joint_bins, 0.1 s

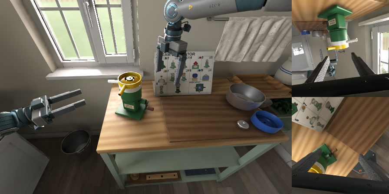R joints 128 27 -125 92 -56 76 116, 628 -172 271, 0 1 -100, -92 -40 0, 128. L joints 100 76 -125 117 38 31 38, 570 235 221, 46 -89 0, 89 46 0, 76. Torso joints 696. Base. Camera 139 -9 579, 74 -9 -67, -12 -99 0

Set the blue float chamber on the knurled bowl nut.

128 139 128 134 123 129 124 255 128 128 128 128 128 128 128 152 128 128 128 128
